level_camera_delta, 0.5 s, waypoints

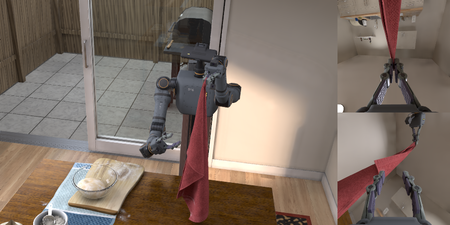R 65 960 1573, 59 -63 -50, -71 -70 4, 48. L 188 607 1490, -36 4 -93, 93 0 -36, 2. Camera 1376, 2 46 89, 100 -4 0

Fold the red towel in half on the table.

R500500500500500500500 L500500500500500500498
